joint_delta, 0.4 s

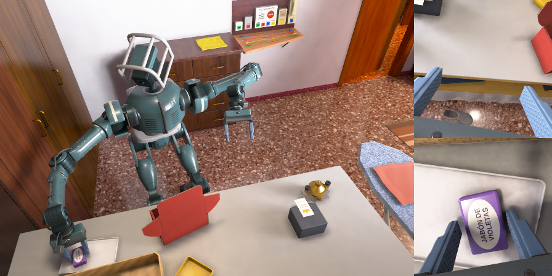R joints 81 58 -69 58 79 -87 -2, 569 -506 817, 21 1 -98, 1 -100 0, 55. L joints 147 71 -121 124 93 -62 36, 462 247 1010, 67 -24 -70, -34 -94 0, 95. Torso joints 224. Base. Camera 1257 -236 1836, -69 29 -66, 42 91 -5

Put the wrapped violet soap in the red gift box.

R500500500500500500500494 B500500500
